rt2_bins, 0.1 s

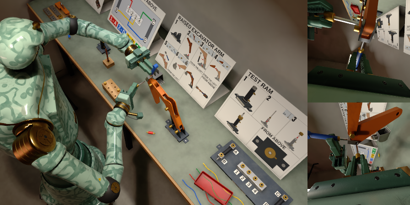R 443 63 193, 62 78 -7, 2 -11 -99, 13. L 526 72 270, 40 -92 -6, 92 40 0, 14. Base. Camera 304 -711 1267, 15 52 -84, 96 -29 0

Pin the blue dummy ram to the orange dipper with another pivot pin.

0 130 128 128 130 127 130 255 127 128 128 130 128 130 255 128 128 128
